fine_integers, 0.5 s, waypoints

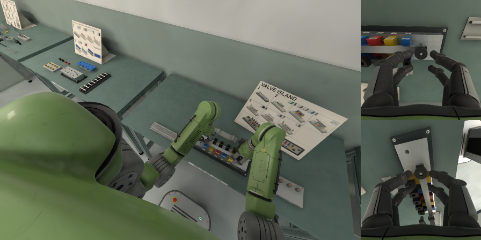R 458 -94 103, 2 10 -99, -99 17 0, 34, tips 19 -25 147, 18 25 147, -18 25 147, -18 -25 147. L 471 113 103, 11 0 -99, 0 100 0, 35, tips 18 26 147, 18 -25 147, -18 -25 147, -18 25 146. Base. Camera 94 37 777, 49 30 -82, 52 -86 0
45806,-9390,10331,-19700,23419,1069,3425,1865,-2544,14706,1842,2481,14674,-1842,2469,14681,-1842,-2485,14665,47093,11282,10328,49,30363,-32,3457,1836,2582,14711,1842,-2475,14660,-1842,-2496,14668,-1842,2472,14646,0,0,0

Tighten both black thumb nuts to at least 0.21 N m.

44123,-10119,10286,-29502,9614,1576,3418,1865,-2557,14701,1842,2525,14669,-1842,2496,14688,-1842,-2466,14659,46184,12835,10276,-15955,26004,827,3433,1836,2564,14708,1842,-2455,14658,-1842,-2432,14672,-1842,2481,14627,4,0,0
